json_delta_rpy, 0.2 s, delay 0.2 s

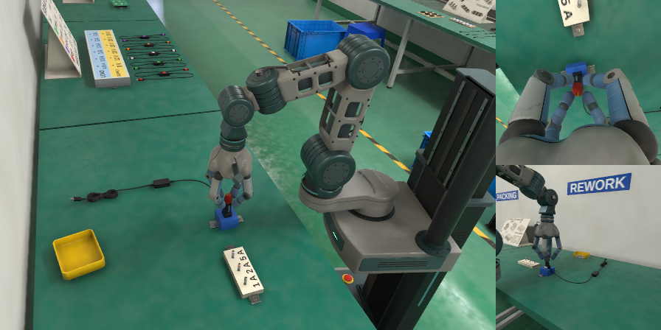R 475 56 889, 0 0 -100, 76 -65 0, 30, tips 0 -24 158, 25 0 157, 0 25 157, -24 0 157. Base. Camera 565 812 1543, -14 -80 -58, -99 11 9

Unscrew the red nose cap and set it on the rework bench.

{"arm": {"position": {"x": 0.0, "y": 0.1, "z": 0.5}, "rotation": {"roll": 0.1, "pitch": 0.1, "yaw": -25.7}}}
